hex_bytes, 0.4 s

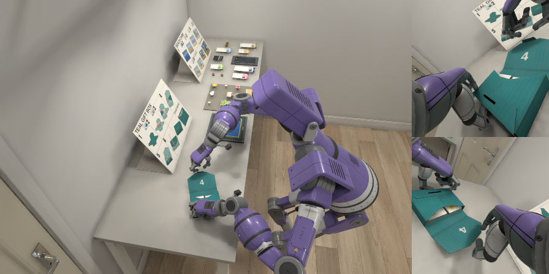R -70 1102 884, -5 100 -3, -86 -6 -50, 13, tips 18 27 106, 17 67 108, 7 44 75, -10 40 66. L -70 1145 675, -27 96 8, 92 28 -28, 28, tips 17 -17 107, 16 -77 107, 7 -43 74, -10 -40 66. Base. Camera 1163, -3 71 71, 100 4 0

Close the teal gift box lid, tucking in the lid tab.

73C76C9D983B8E3AF1DCD800800800800800800800800800800800800800800800800800800BBB7F48017F6800800800800800800800800800800800800
